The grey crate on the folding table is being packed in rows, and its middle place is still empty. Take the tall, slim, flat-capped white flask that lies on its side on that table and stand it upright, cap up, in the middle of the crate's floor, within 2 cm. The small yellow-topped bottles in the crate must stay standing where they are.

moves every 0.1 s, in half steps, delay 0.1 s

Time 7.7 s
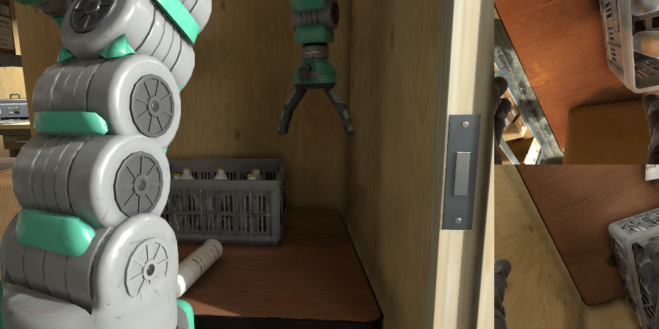C510 R536523473500600500409500542126t500425646i512574647m488574647e506431421 L400532522500600500591500458126t500575645i512426647m488426647e381439466

hold
R485508494t500506500i500494500m500494500
R461520483t500512500i500489500m500489500
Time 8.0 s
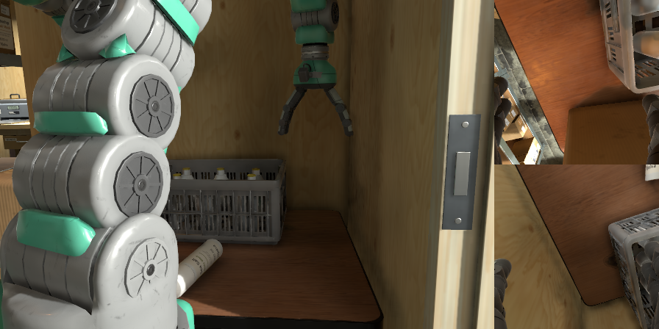C510 R535523472500600500409500542126t500425646i512573647m488573647e506431421 L400532522500600500591500458126t500575645i512426647m488426647e381439466

R437530473498498500500t500511500i500489500m500489500
R420536465t500510499i500490499m500490499
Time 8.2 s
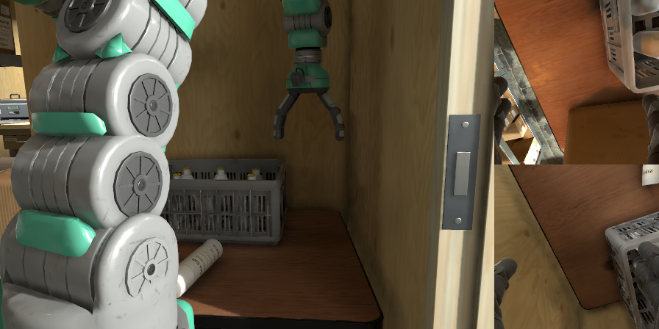C510 R530526470500600500409500542115t500433646i512565647m488565647e503431420 L400532522500600500591500458126t500575645i512426647m488426647e381439466

R410538463498496502500t500507500i500489500m500489500
R405536459496496503500t500506500i500489500m500489500
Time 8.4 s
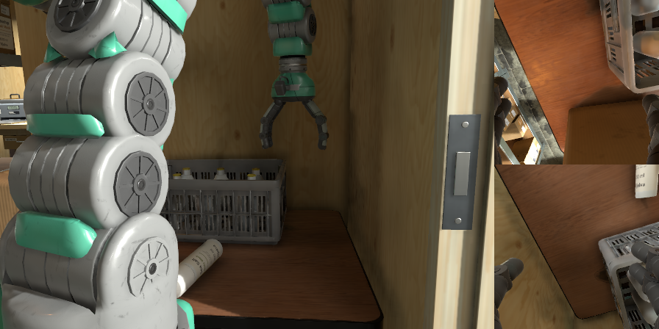C510 R521530466500600499409501541103t500439646i512559647m488559647e497430418 L400532522500600500591500458126t500575645i512426647m488426647e381439466

R405540461496496503500t500505500i500489500m500489500
R405542457496496503500t500506500i500496500m500496500
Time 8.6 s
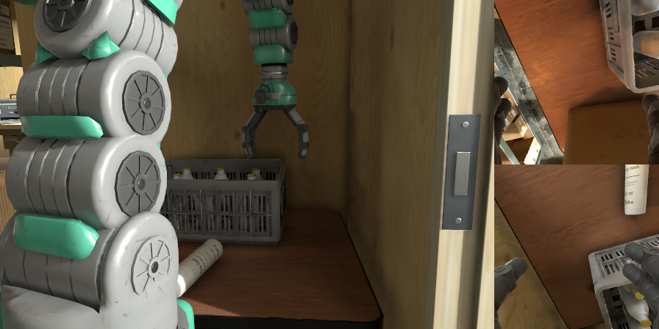C510 R510535461500600498408501540093t500442646i512553647m488553647e491429416 L400532522500600500591500458126t500575645i512426647m488426647e381439466

R407542459498496502500t500507500i500496500m500496500
R407544461496496503500t500501500i500499500m500499500
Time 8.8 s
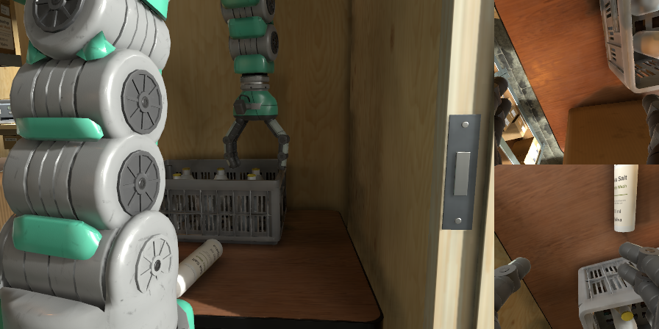C510 R500539457500600497408501538086t500446646i512549647m488549647e484429414 L400532522500600500591500458126t500575645i512426647m488426647e381439466

R408550463496496503500t500506501i500491500m500491500
R412554462496496503500t500500499i500499500m500499500
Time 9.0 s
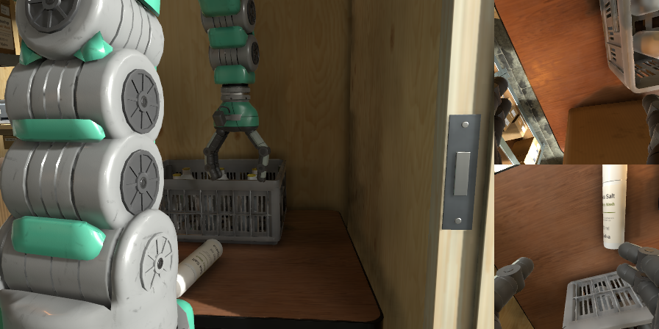C510 R490544453499600496407501537083t500448646i512548647m488548647e478430412 L400532522500600500591500458126t500575645i512426647m488426647e381439466

R416562464t500502500i500499500m500499500
R422570465498498502500t500513499i500492500m500492500
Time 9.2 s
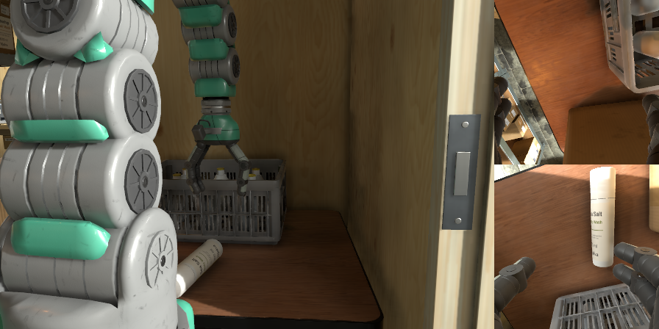C510 R481550449499600495407501536078t500450646i512545647m488545647e472432412 L400532522500600500591500458126t500575645i512426647m488426647e381439466

R435576473498496502500t500502500i500501500m500501500e463540526
R450582479498496502500e473548536
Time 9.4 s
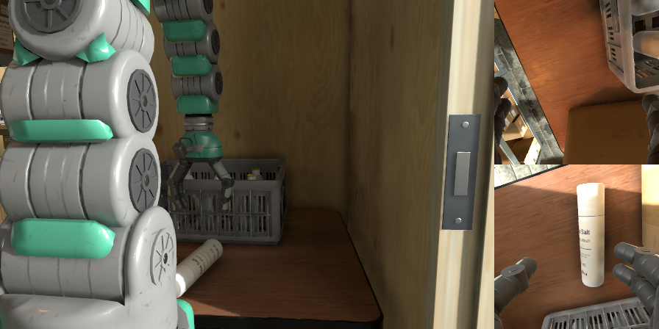C510 R472559445499600494406501535070t500455646i512542647m488542647e466435414 L400532522500600500591500458126t500575645i512426647m488426647e381439466

R467578485498498502500
R483564494t500498500
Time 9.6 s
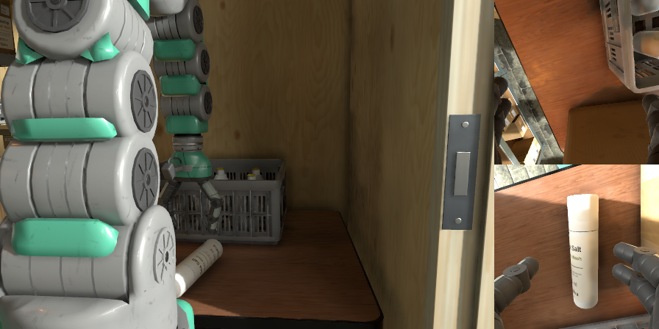C510 R468568443498600493406501533075t500453646i512545647m488545647e463441418 L400532522500600500591500458126t500575645i512426647m488426647e381439466

R493544497
R498518498i500501500m500501500
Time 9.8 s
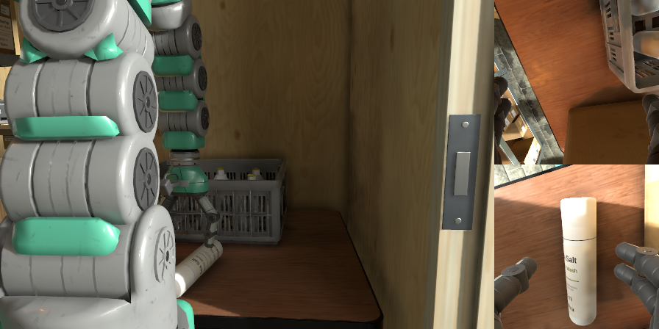C510 R466574442498600493406500533077t500452646i512546647m488546647e462446422 L400532522500600500591500458126t500575645i512426647m488426647e381439466

hold
hold
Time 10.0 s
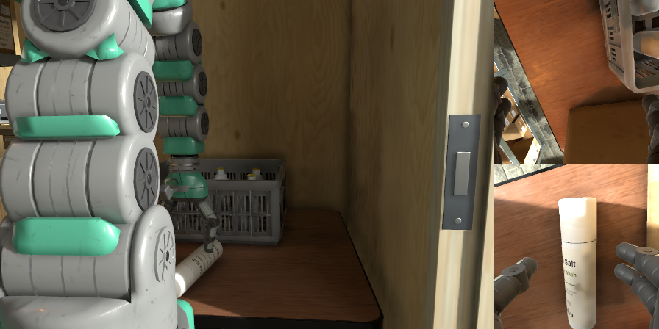C510 R466575442498600493406500533077t500452646i512546647m488546647e463447423 L400532522500600500591500458126t500575645i512426647m488426647e381439466

R500502500
R499518504t500505500i500496500m500496500
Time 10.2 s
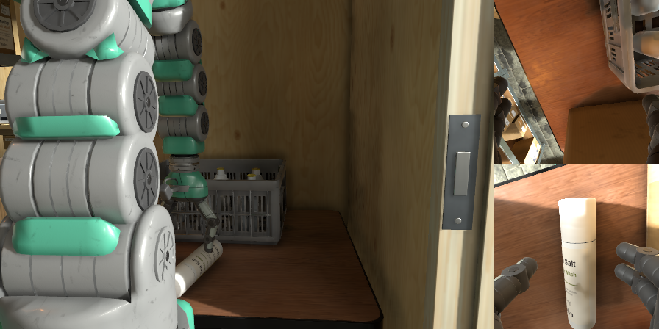C510 R466575442498600493406500533077t500452646i512546647m488546647e463447423 L400532522500600500591500458126t500575645i512426647m488426647e381439466

R499536506
R499544504500502500500i500496500m500496500
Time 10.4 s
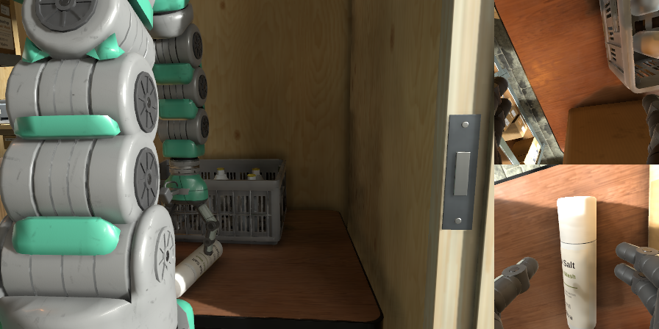C510 R466578443498600493406500533074t500454646i512545647m488545647e463449424 L400532522500600500591500458126t500575645i512426647m488426647e381439466

R499544504t500504500i500495500m500495500
R498538502t500504500i500495500m500495500
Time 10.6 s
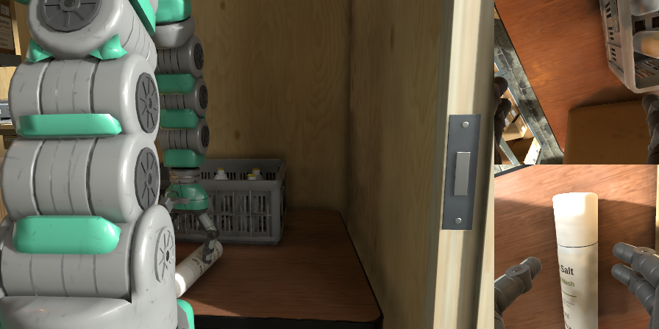C510 R466583443498600493406500534069t500456646i512543647m488543647e463452427 L400532522500600500591500458126t500575645i512426647m488426647e381439466

R500530500t500504500i500495500m500495500
R500524500t500505500i500495500m500495500
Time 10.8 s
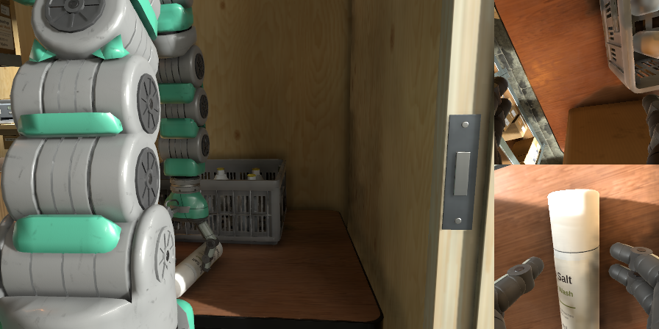C510 R466587443498600493406500534064t500459646i512540647m488540647e464456430 L400532522500600500591500458126t500575645i512426647m488426647e381439466

R500518502t500505500i500495500m500495500
R500510502t500505500i500495500m500495500
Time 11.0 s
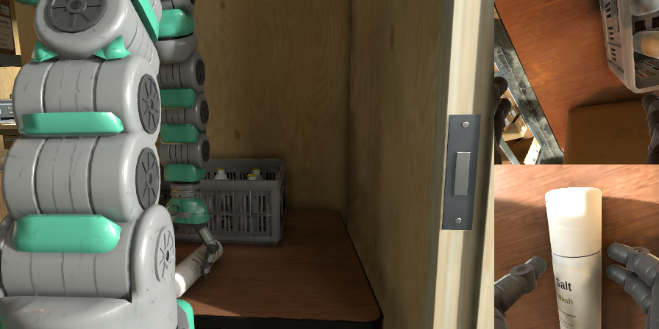C510 R466589443498600493406500534059t500462646i512537647m488537647e464458432 L400532522500600500591500458126t500575645i512426647m488426647e381439466

R500504500t500505500i500495500m500495500
Rt500505500i500495500m500495500
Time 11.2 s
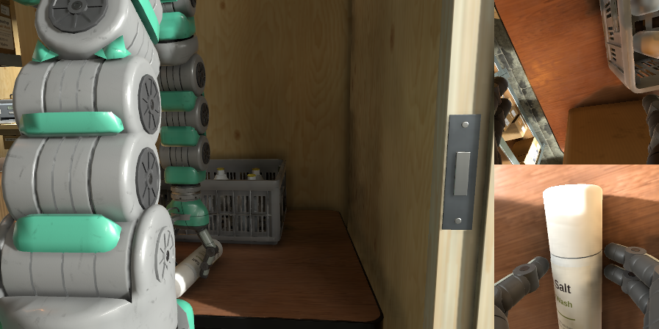C510 R466590443498600493406500534053t500464646i512534647m488534647e464459433 L400532522500600500591500458126t500575645i512426647m488426647e381439466

Rt500505500i500494500m500494500
Rt500506500i500494500m500494500
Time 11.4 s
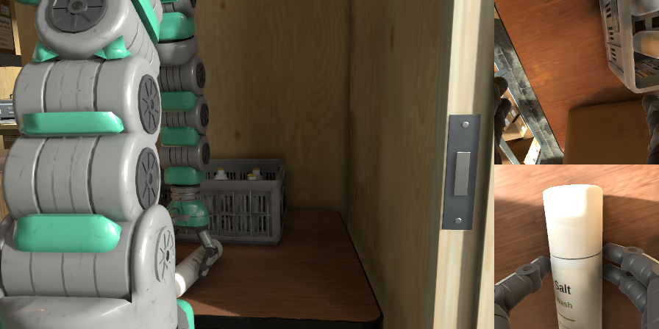C510 R466590443498600493406500534048t500467646i512532647m488532647e464459433 L400532522500600500591500458126t500575645i512426647m488426647e381439466

Rt500506499i500495499m500495499
Rt500519494i500486496m500486496
Rt500530488i500477493m500477493
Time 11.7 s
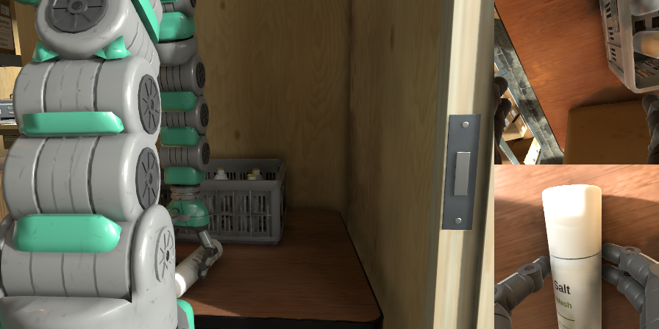C510 R466590443498600493406500534045t500468646i512531647m488531647e464459433 L400532522500600500591500458126t500575645i512426647m488426647e381439466

Rt500534485i500474491m500475491
Rt500534486i500473491m500473491
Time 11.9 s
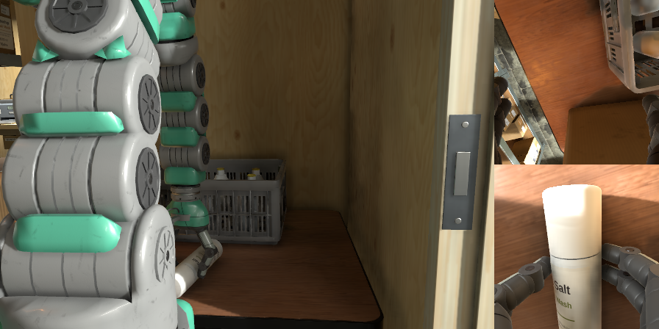C510 R466590443498600493406500534042t500471645i512529647m488529647e464459433 L400532522500600500591500458126t500575645i512426647m488426647e381439466

R502498502502502500500
R520498509504512499500
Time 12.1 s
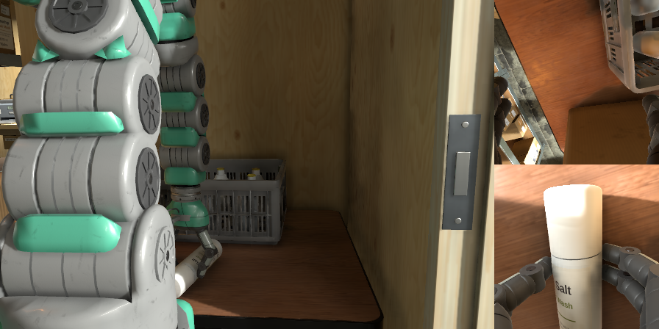C510 R466590443498600493406500534041t500471645i512529646m488529646e464460433 L400532522500600500591500458126t500575645i512426647m488426647e381439466

R539498519508524497500
R554498526513534492500
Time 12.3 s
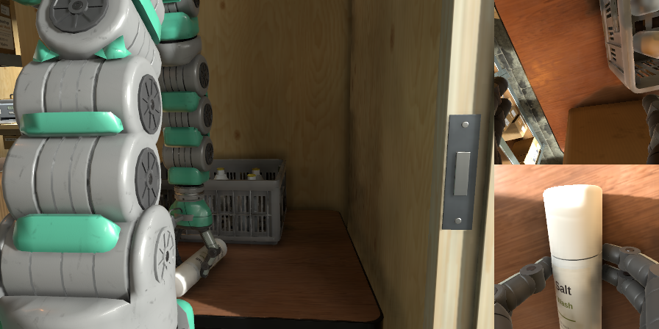C510 R469590445498600496408500540041t500471645i512529646m488529646e466459432 L400532522500600500591500458126t500575645i512426647m488426647e381439466

R561498531515542490500
R564498535518546487500
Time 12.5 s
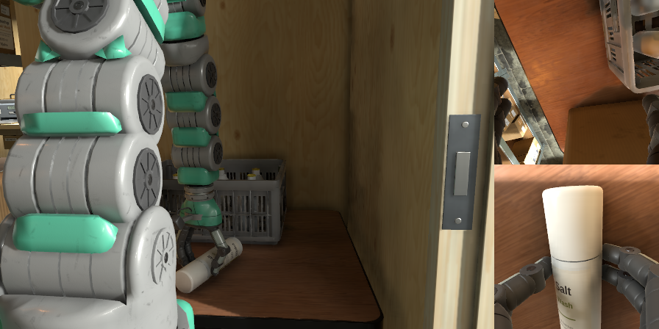C510 R475590448500600500415500552041t500471645i512529646m488529646e469460432 L400532522500600500591500458126t500575645i512426647m488426647e381439466

R563498533520546483500
R559500530519546481500
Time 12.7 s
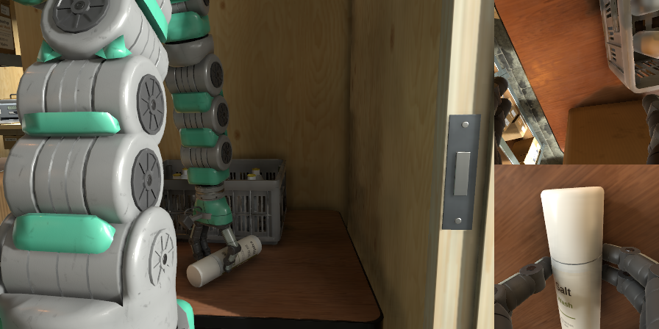C510 R482590452506600506425500567041t500471645i512529646m488529647e470460432 L400532522500600500591500458126t500575645i512426647m488426647e381439466

R555500530519546477500
R549500529517546475500
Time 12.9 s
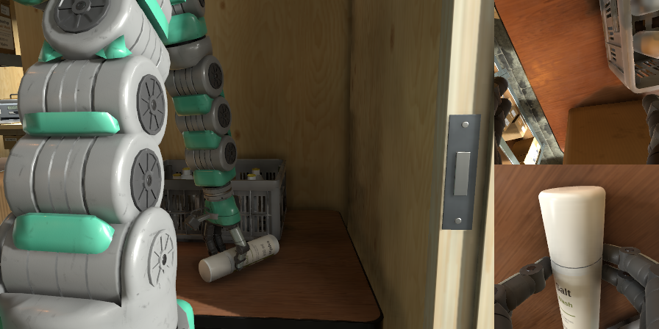C510 R488591455514598511438500578040t500471645i512528646m488529647e468461433 L400532522500600500591500458126t500575645i512426647m488426647e381439466

R545500528516546471500
R540498524514544470500
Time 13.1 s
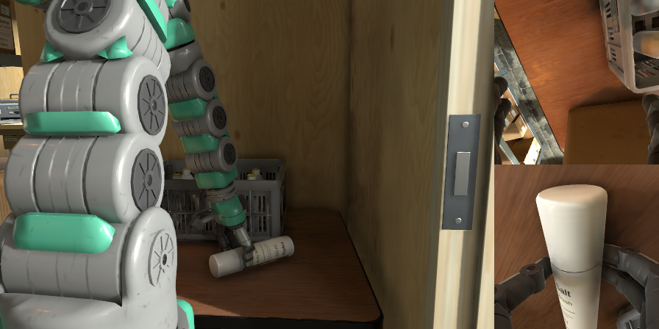C510 R494591458524596513453500588040t500471645i512528646m488529647e461464435 L400532522500600500591500458126t500575645i512426647m488426647e381439466

R534498523512538470500
R525500519510532474500
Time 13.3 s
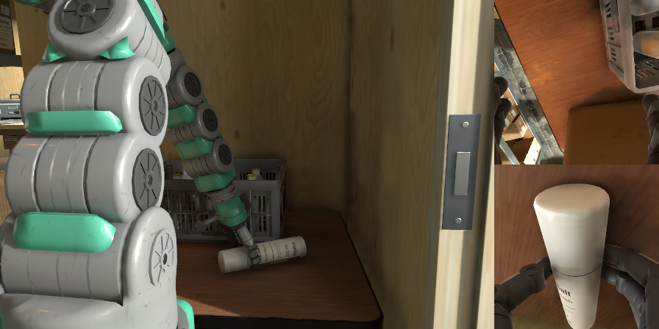C510 R499590461536592512467500594040t500471645i512528646m488529647e450469437 L400532522500600500591500458126t500575645i512426647m488426647e381439466

R516498512507524479500
R507482509504514485500
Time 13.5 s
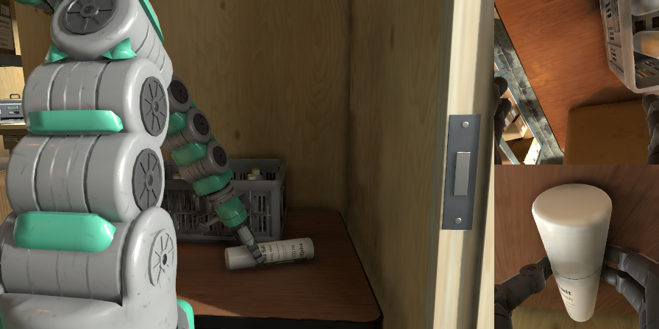C510 R501590462545589510478500598040t500471645i512528646m488529647e440476437 L400532522500600500591500458126t500575645i512426647m488426647e381439466

R502464502
R502446500501502504500
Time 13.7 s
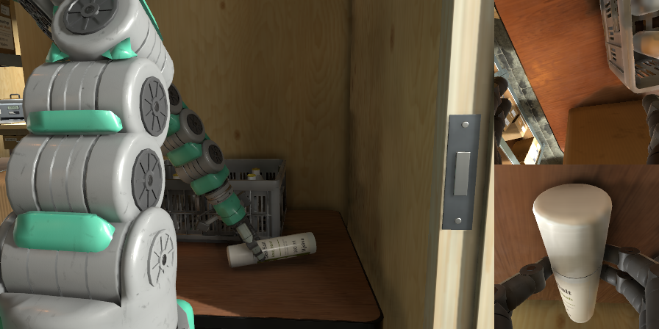C510 R502588463549587509482500598040t500471645i512528646m488529647e434480435 L400532522500600500591500458126t500575645i512426647m488426647e381439466

R500432500499502510500
R500428502500502512500
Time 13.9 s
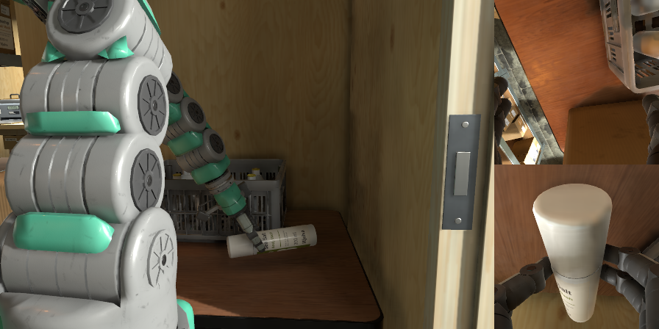C510 R502582463546588509483499598040t500471645i512528646m488529647e434475434 L400532522500600500591500458126t500575645i512426647m488426647e381439466

R502438502502502512500
R502462500
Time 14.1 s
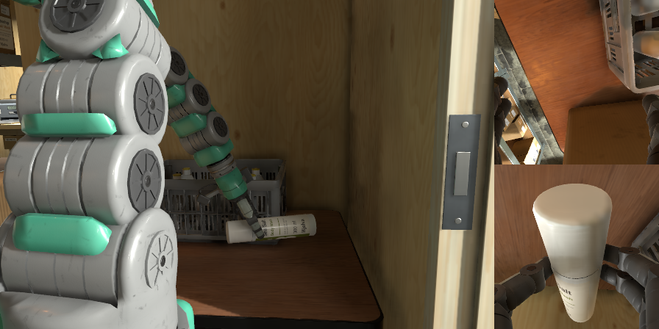C510 R502574463542590509483498599040t500471645i512528646m488529647e438467431 L400532522500600500591500458126t500575645i512426647m488426647e381439466

hold
hold
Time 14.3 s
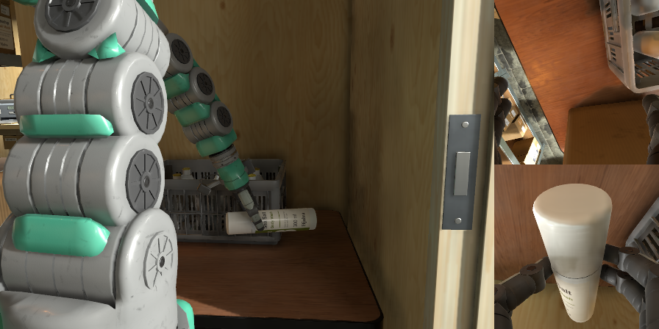C510 R502571463540591509484497599040t500471645i512528646m488529647e440462429 L400532522500600500591500458126t500575645i512426647m488426647e381439466

hold
hold
hold
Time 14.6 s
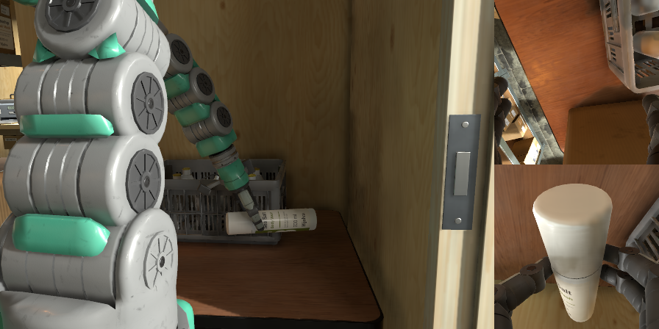C510 R502572463540591509484497599040t500471645i512528646m488529647e440462429 L400532522500600500591500458126t500575645i512426647m488426647e381439466

R499470504499502508500
R499440506500504516500
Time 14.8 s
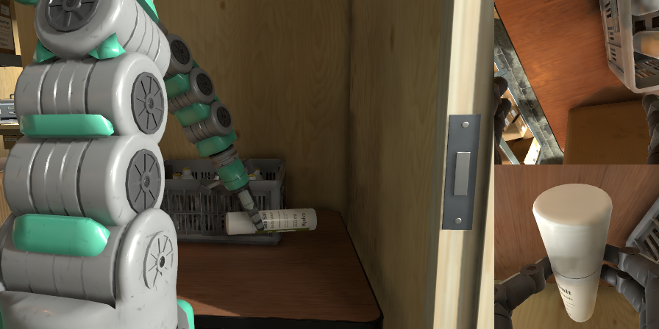C510 R502571463540591509484498599040t500471645i512528646m488529647e440462429 L400532522500600500591500458126t500575645i512426647m488426647e381439466

R499420510501506522500t500532487i500475493
R498412512502506526500
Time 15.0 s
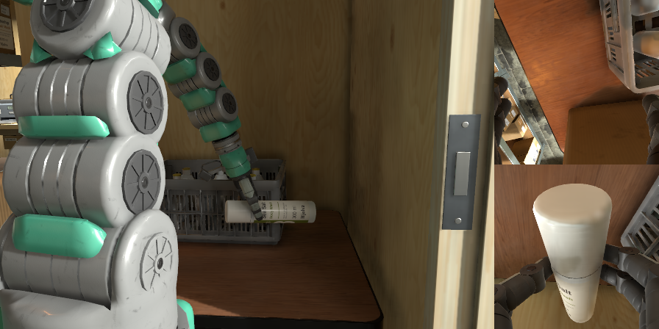C510 R501564464533594508486496599040t500471645i512528646m488529647e444456428 L400532522500600500591500458126t500575645i512426647m488426647e381439466

R496402517502506530500
R495398523501506534500
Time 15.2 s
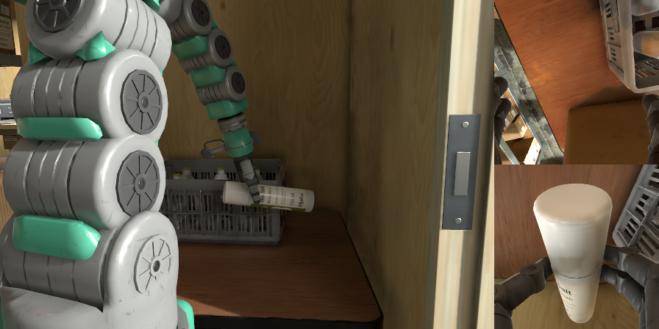C510 R501554465523597508489494599040t500471645i512528646m488529647e451447425 L400532522500600500591500458126t500575645i512426647m488426647e381439466

R492400529502508538500
R491402538502508538500
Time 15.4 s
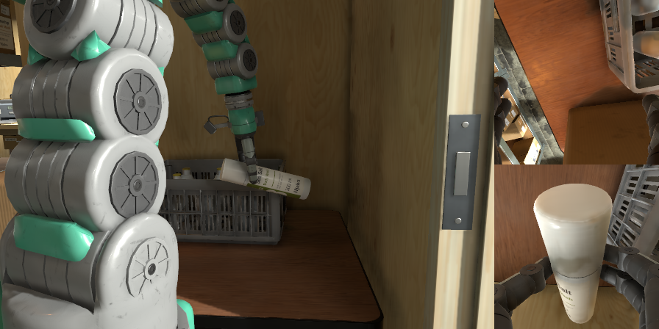C510 R500543468510599508492493599040t500471645i512528646m488529647e459439422 L400532522500600500591500458126t500575645i512426647m488426647e381439466

R488410542502508538500
R485418547502508538500
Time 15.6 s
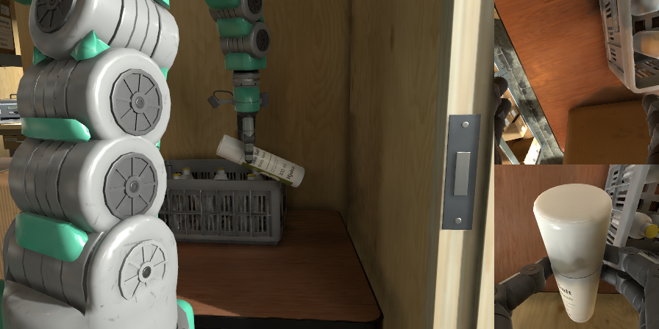C510 R498533472496600508496492600040t500471645i512528646m488529647e468433421 L400532522500600500591500458126t500575645i512426647m488426647e381439466

R482426555502508540500
R481430561504506540500
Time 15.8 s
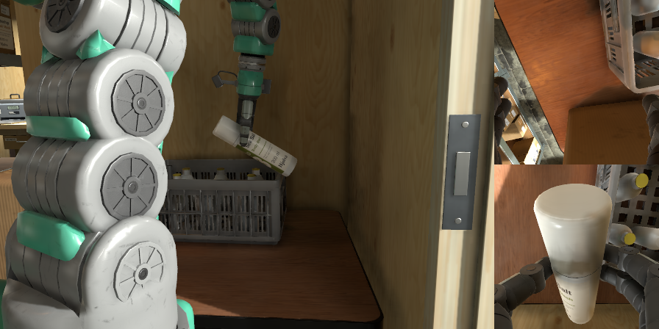C510 R496525478483598509501491600040t500471645i512528646m488529647e477430421 L400532522500600500591500458126t500575645i512426647m488426647e381439466

R477440566504506538500
R474448573502508538500
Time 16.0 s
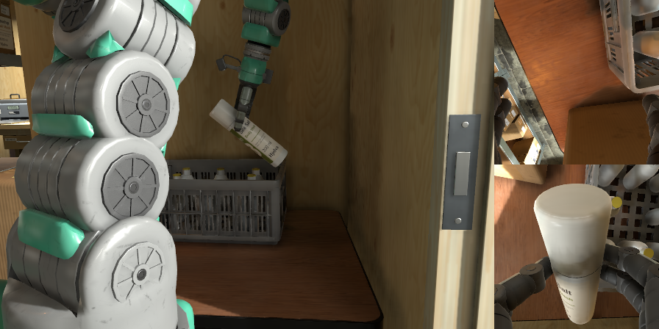C510 R493517484469595510504491599040t500471645i512528646m488529647e487429423 L400532522500600500591500458126t500575645i512426647m488426647e381439466

R473458581502508540500
R470468585504508540500
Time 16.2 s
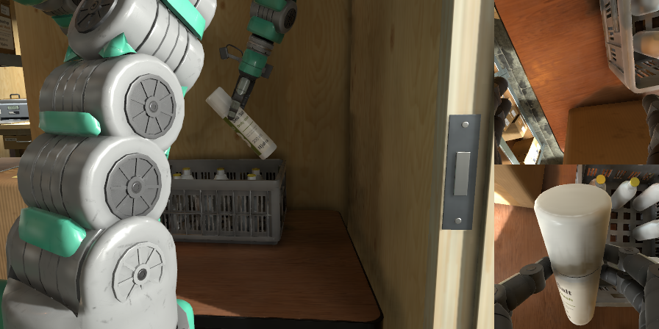C510 R490512493456589511508492599040t500471645i512528646m488529647e495431427 L400532522500600500591500458126t500575645i512426647m488426647e381439466

R468482588504508540500
R465494592504508538500
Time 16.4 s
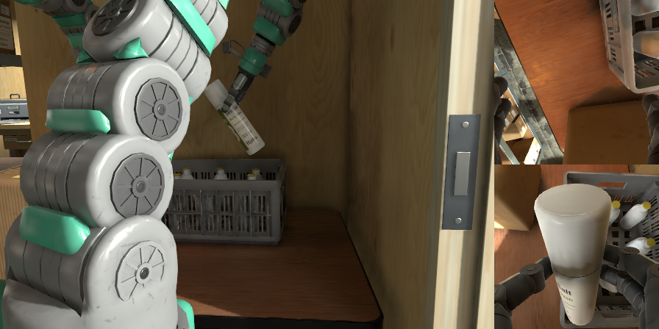C510 R486509502444582513512492599040t500471645i512528646m488529647e503437433 L400532522500600500591500458126t500575645i512426647m488426647e381439466

R463514594502510538500
R463532594502510540500
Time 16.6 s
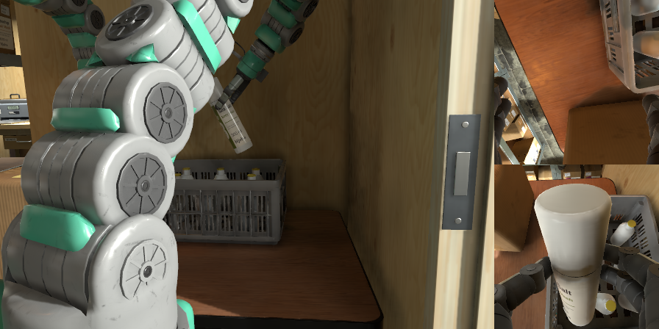C510 R482509512434574515516494598040t500471645i512528646m488529647e509445440 L400532522500600500591500458126t500575645i512426647m488426647e381439466

R466556584504508538500
R472574571503508534500
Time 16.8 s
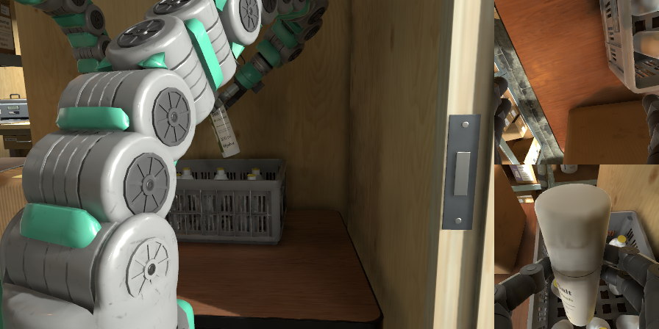C510 R478513522425563518520496598040t500471645i512528646m488529647e514456448 L400532522500600500591500458126t500575645i512426647m488426647e381439466

R479594552503508532500
R486604530502506528500
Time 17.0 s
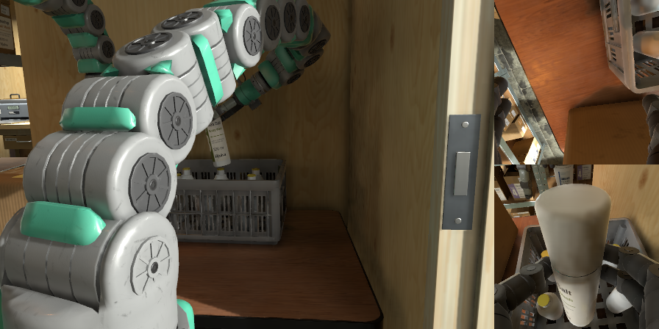C510 R475521529418554520523498597040t500471645i512528646m488529647e516468454 L400532522500600500591500458126t500575645i512426647m488426647e381439466

R496602513503504518500
R499596504501504508500
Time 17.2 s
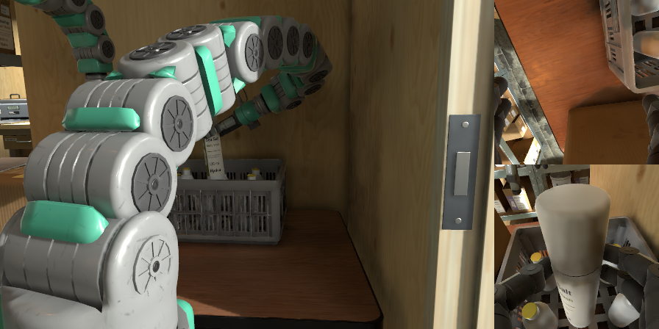C510 R474533531414545522524500597040t500471645i512528647m488529647e518479458 L400532522500600500591500458126t500575645i512426647m488426647e381439466

R500584502
R500572500500500500500
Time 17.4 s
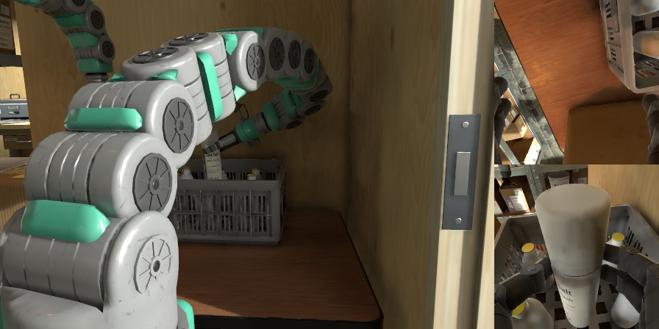C510 R474543532413544523526500597040t500471645i512528647m488529647e519487460 L400532522500600500591500458126t500575645i512426647m488426647e381439466

R500560498
R500552498e511534504
